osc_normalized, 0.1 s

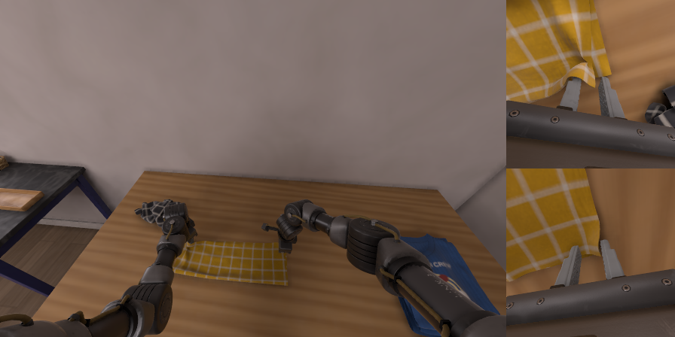R 563 -64 833, 14 3 -99, 99 3 14, 30. L 541 350 834, 5 2 -100, 50 86 4, 26. Base. Head 7 41. Camera 134 11 1649, 75 9 -66, 12 -99 0

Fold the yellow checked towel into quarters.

[0.004, -0.006, 0.068, 0.000, 0.000, 0.000, 0.38, 0.012, 0.009, 0.061, 0.000, 0.000, 0.000, 0.38, 0.000, 0.000, 0.000, 0.000, 0.000]
